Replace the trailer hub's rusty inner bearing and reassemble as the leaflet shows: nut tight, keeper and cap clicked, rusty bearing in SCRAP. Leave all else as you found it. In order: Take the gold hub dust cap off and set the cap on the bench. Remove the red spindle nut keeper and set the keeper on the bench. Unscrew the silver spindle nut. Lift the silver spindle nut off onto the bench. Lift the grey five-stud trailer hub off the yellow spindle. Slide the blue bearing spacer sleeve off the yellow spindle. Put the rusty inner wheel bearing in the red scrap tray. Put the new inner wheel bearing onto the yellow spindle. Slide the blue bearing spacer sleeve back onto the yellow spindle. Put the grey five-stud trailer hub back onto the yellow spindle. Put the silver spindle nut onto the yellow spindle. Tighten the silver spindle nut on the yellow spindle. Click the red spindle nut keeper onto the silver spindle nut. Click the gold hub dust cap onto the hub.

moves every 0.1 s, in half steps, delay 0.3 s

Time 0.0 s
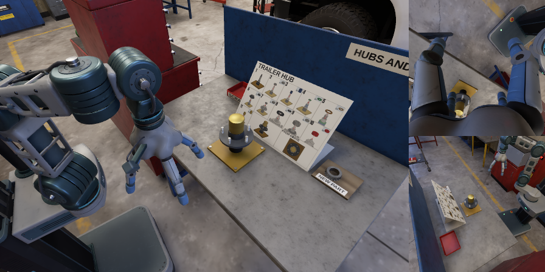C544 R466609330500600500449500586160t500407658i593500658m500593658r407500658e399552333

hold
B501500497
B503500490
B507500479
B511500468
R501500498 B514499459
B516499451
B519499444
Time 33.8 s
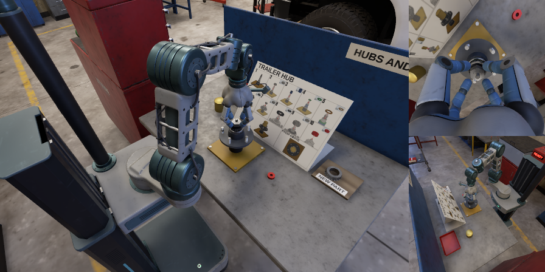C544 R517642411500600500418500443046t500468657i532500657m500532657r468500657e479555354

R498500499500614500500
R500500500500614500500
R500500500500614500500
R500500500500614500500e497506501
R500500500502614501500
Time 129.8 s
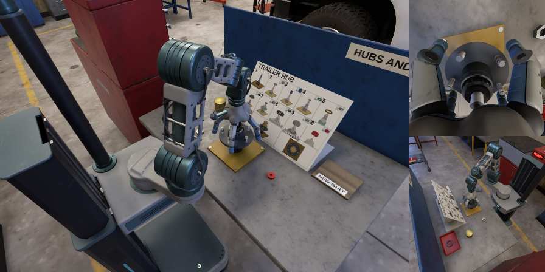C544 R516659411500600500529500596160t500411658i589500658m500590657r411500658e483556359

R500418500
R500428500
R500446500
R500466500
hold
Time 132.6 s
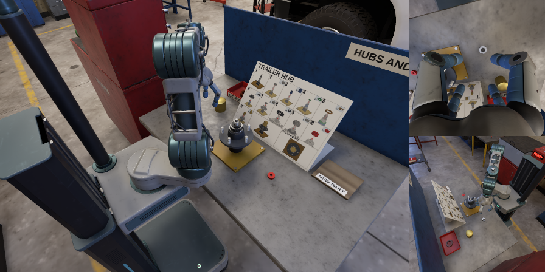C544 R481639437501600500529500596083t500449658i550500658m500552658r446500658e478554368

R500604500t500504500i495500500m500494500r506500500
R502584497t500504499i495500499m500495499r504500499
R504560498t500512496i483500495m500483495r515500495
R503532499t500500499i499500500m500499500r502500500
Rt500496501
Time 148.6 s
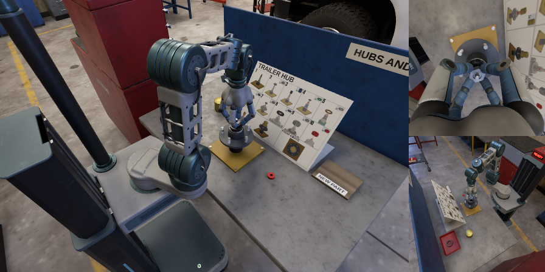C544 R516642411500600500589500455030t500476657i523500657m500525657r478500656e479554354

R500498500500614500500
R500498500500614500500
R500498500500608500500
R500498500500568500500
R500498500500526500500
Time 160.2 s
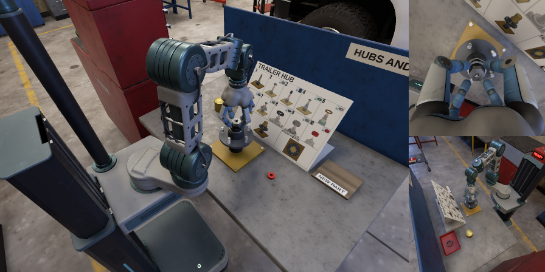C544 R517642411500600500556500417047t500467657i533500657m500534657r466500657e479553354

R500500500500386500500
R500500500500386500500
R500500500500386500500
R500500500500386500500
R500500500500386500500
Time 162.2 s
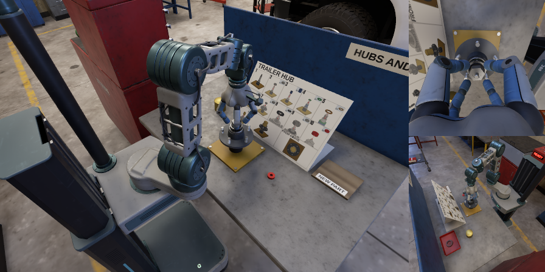C544 R516642411500600500400500498048t500467657i533500657m500534657r466500657e479554353

R500500500500472500500
R501500498
hold
hold
hold
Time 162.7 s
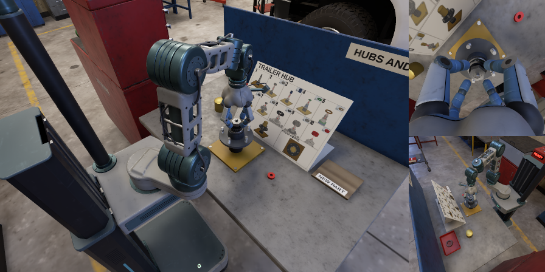C544 R516642411500600500427500432048t500467657i533500657m500534657r466500657e479554354

hold
R500504500
hold
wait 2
Rt500505500i495500500m500494500r505500500
R500500500500502500500t500511500i489500500m500488500r511500500
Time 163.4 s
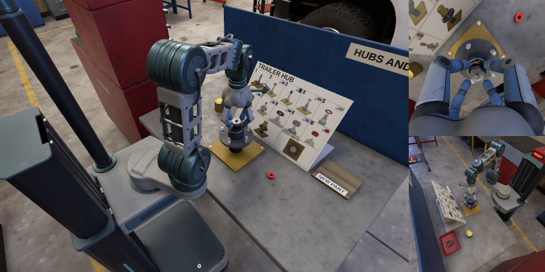C544 R516643411500600500426500432048t500467657i533500657m500534657r466500657e479554354

Rt500511500i489500500m500488500r511500500
R500500500500502500500t500511500i489500500m500489500r512500500
Rt500503498i497500498m500494497r504500498
R500502500500508500500t500510494i486500492m500482490r513500492
R500502500500546500500t500517489i475500485m500471482r523500485
R500500500500586500500t500518490i474500485m500471482r524500485
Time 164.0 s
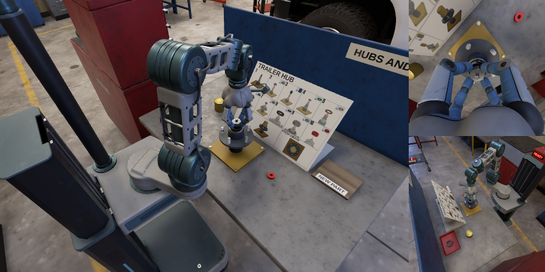C544 R517643411500600500426500433032t500475658i524500658m500526659r476500658e479554354

R500498500500606500500i475500486r523500487
R500498500500612500500m500472484
R500498500500614500500
R498498499500616500500
R498498499500614500500
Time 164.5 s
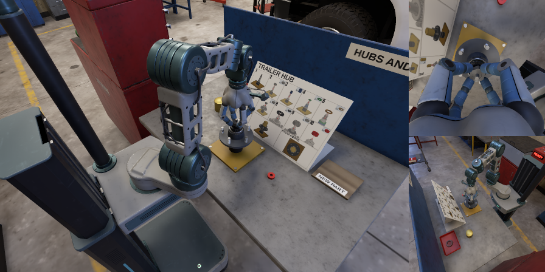C544 R517643411500600500402500478030t500475656i523500656m500524657r478500656e479554354

R498498499500614500500e502504494
R498498499500614500500
R498498499500614500500
R497498501500614500500
R497498501500614500500
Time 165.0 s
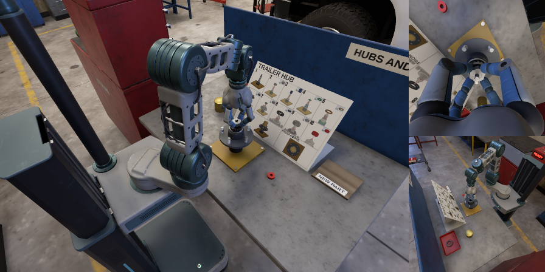C544 R517643411500600500431500573030t500475656i523500656m500524657r478500656e479554354

R497498501502614501500
R499498502500614500500
R497498501500614500500
R499498502500614500500
R499498502502614501500
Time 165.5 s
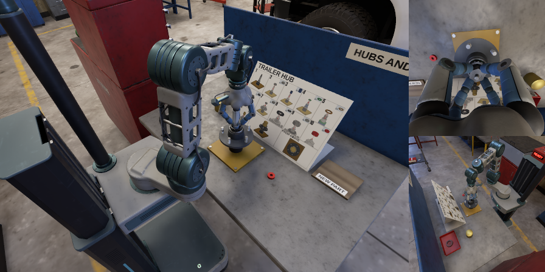C544 R517643411500600500528500596030t500475656i523500656m500524657r478500656e480554354

R499498502500614500500
R499498502500614500500
R499498502500614500500
R499498502502614501500
R499498502500614500500
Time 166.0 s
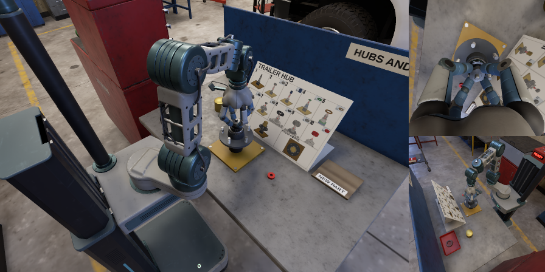C544 R517643411500600500597500526030t500475656i523500656m500524657r478500656e480554354

R499498502500614500500
R499498502500616500500e501504496
R499498502500616500500
R500498500501614498500
R500498500500614500500
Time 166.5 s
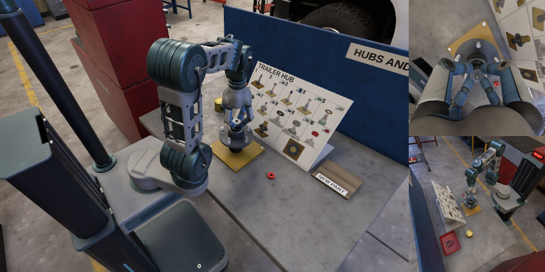C544 R516643411500600500572500430030t500475656i523500656m500524657r478500656e479553354

R500498500502606501500
R500498500500568500500
R500498500500528500500
hold
hold
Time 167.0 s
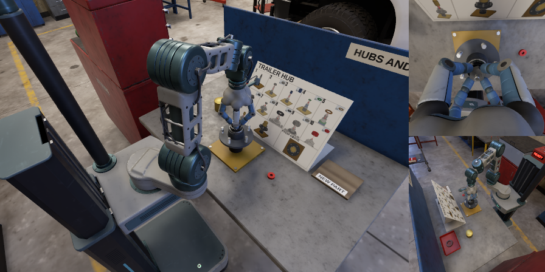C544 R516643411500600500478500402030t500475656i523500656m500524657r478500656e479554354

hold
Rt500517492i475499486m500471483r522499488
R500496500
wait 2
Rt500509497i487500494m500485493r511500495
R500496500500498500500t500499500i501500500m500499500r501500500
Rt500498500i502500500m500502500r498500500
R500496500500498500500t500496500i504500500m500504500r496500500
R500498500t500494500i507500500m500507499r492500500
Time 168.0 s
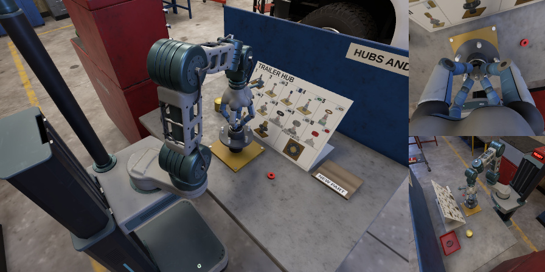C544 R516643411500600500466500406030t500475656i523500656m500525657r478500656e479554354

R500500500500492500500t500494500i507500500m500507499r492500500
R500500500500454500500t500497501i505500501m500504500r494500501
R500500500500414500500t500499501
R500500500500394500500r498500501
R500500500500388500500i501500500
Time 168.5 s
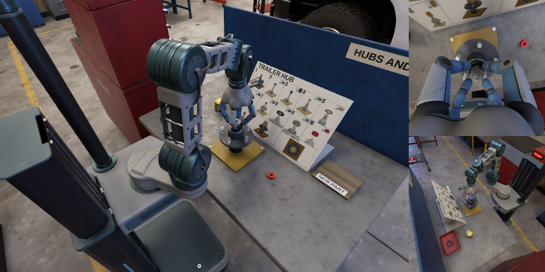C544 R516643411500600500470500405045t500468657i531500657m500532657r470500657e479554354

R500500500500386500500
R500500500500386500500
R500500500500386500500
R500500500500386500500
R500500500500386500500
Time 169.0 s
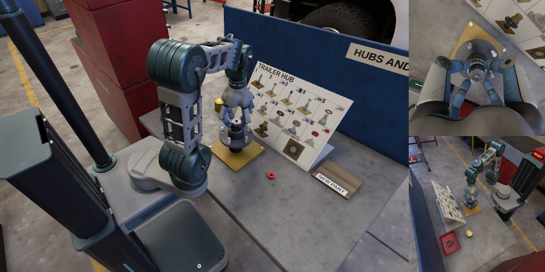C544 R516643411500600500556500417047t500467658i533500657m500533657r467500658e479554354

R500500500500386500500
R500500500500386500500
R500500500500386500500
R500500500500386500500
R500500500500386500500
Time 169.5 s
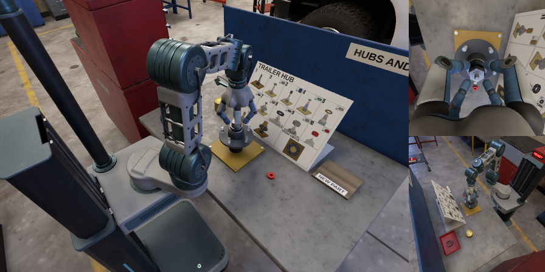C544 R516643411500600500600500506047t500467658i534500657m500533657r467500658e479554354

R500500500500386500500
R500500500498386499500
R500500500498386499500
R500500500500386500500
R500500500500386500500
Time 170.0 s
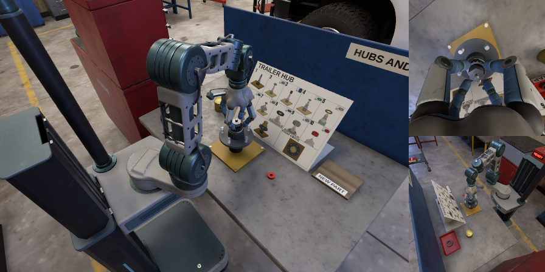C544 R517643411500600500546500589047t500467658i534500657m500533657r467500658e479554354

R500500500500386500500
R497500501500386500500
R500500500501386498500
R500500500501386498500
R500500500500386500500
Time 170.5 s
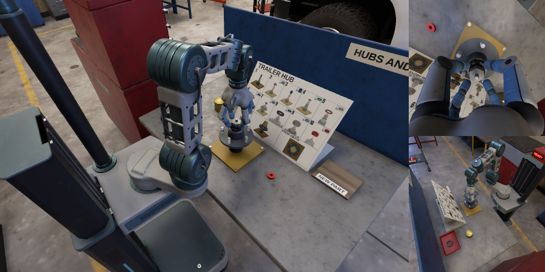C544 R517643411500600500447500585047t500467658i534500657m500533657r467500658e479554354

R500500500498386499500
R500500500500386500500
R500500500500386500500
R500500500500394500500
R500498500501432498500
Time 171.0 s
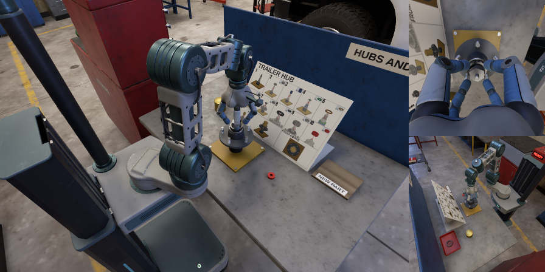C544 R517643411500600500400500498047t500467658i534500657m500533657r467500658e479554354

R500498500501472498500
hold
hold
hold
hold
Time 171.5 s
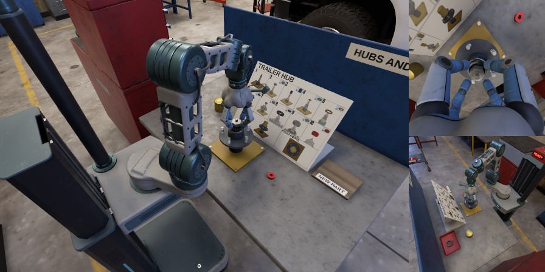C544 R516643411500600500427501432047t500467658i534500657m500533657r467500658e479554354

R500502500
hold
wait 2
Rt500512500i488500500m500489500r512500500
R498500499500502500500
Rt500513500i488500500m500488500r513500500
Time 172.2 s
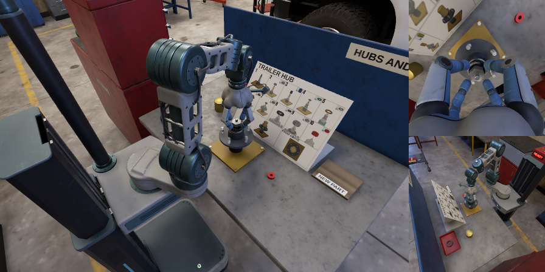C544 R517643411500600500426501432047t500467658i534500657m500533657r467500658e479554354

R500500500t500501500i500500499m500495500r501500500
R500502500499502502500t500508496i488500495m500491496r511500495
R500502500499508502500t500520488i469500482m500473483r530500482
R500500500500542500500t500531480i455500468m500458469r545500467
R498500499500580500500t500533478i452500463m500455464r548500463
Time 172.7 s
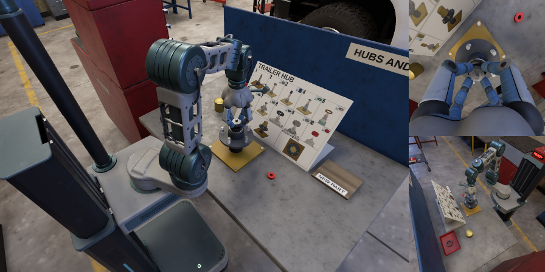C544 R516643411500600500426501433029t500476659i527500659m500524658r474500659e479554354

R498498499500602500500m500455465r547500464e502506497
R498498499500608500500t500532479i453500464
R498498499500610500500r546500464
R498498499500608500500
R498498499500608500500
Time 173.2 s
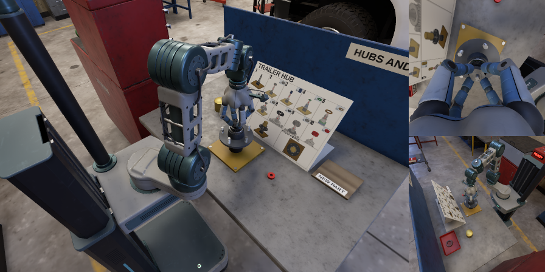C544 R517643411500600500401500485025t500479657i525500657m500522657r477500657e480554354

R497498501500608500500
R497498501500608500500
R497498501500608500500
R497498501500608500500
R497498501500608500500
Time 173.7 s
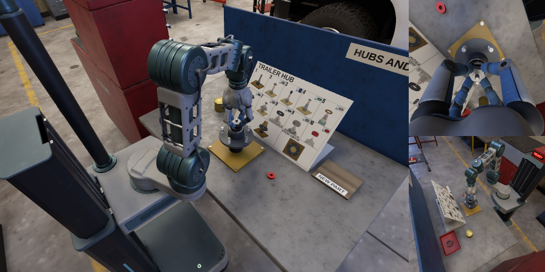C544 R517643411500600500433500574025t500479657i525500657m500522657r477500657e480554354

R497498501500608500500
R497498501502608501500
R499498502502608501500
R499498502500608500500
R499498502499610502500
